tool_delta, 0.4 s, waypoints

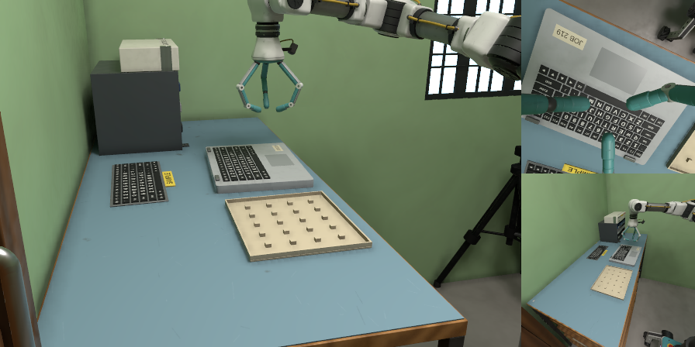R 17 285 1261, 0 100 0, 11 0 -99, 44, tips 0 -28 167, 25 14 168, -24 14 168. Base. Camera 415, 0 33 95, 100 0 0

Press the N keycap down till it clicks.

done
